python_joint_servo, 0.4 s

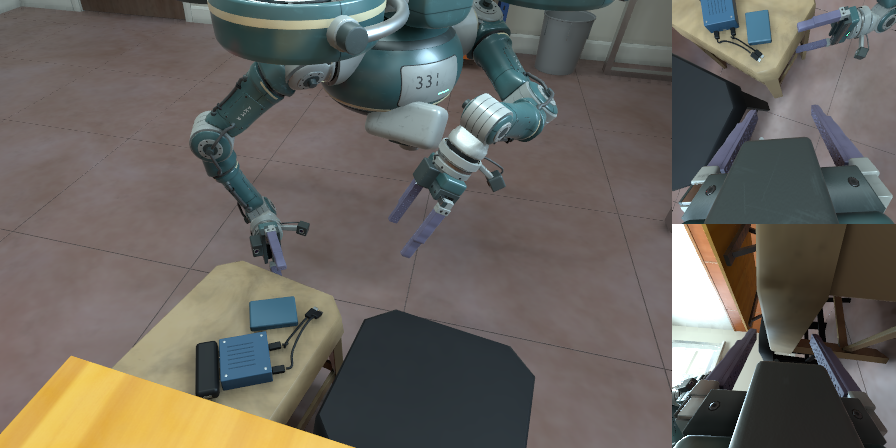R joints -37 44 -52 80 74 90 64, 152 -321 272, 98 -21 0, 0 0 -100, 80. L joints 66 -7 -64 78 -105 88 144, 282 -148 419, -17 -43 -88, -93 37 0, 80. Torso joints 22. Camera 765 -554 940, -67 39 -63, 49 87 0
right.servo_j([-0.638, 0.760, -0.910, 1.390, 1.288, 1.575, 1.110])
right.gripper.move(0.080)
left.servo_j([1.147, -0.121, -1.111, 1.361, -1.830, 1.543, 2.519])
left.gripper.move(0.080)
torso.move(0.022)

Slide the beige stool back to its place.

right.servo_j([-0.702, 0.689, -0.983, 1.274, 1.240, 1.728, 1.152])
left.servo_j([1.148, -0.121, -1.110, 1.361, -1.830, 1.543, 2.520])
